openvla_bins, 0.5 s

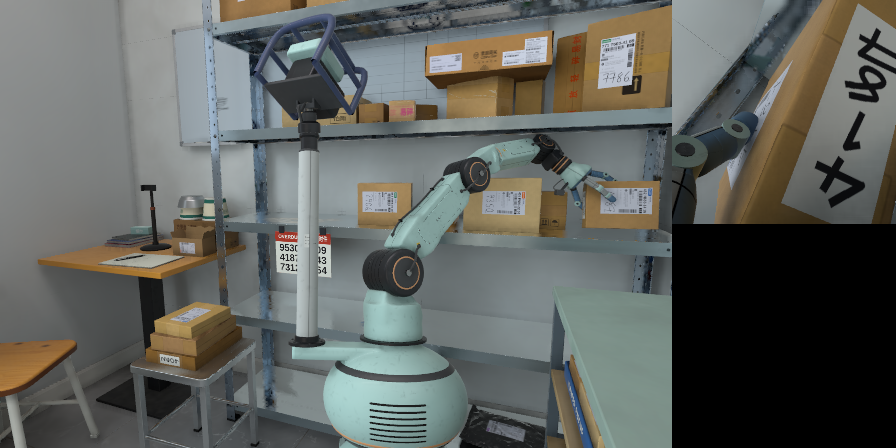R 842 -81 1278, 70 65 -28, 36 1 93, 88, tips 0 -27 152, 53 37 148, -51 38 148. Base. Camera 1169, -2 -99 -15

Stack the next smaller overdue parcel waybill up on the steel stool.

106 129 96 82 132 158 131 128 128 128 128 128 128 128 128 128 128 128 128
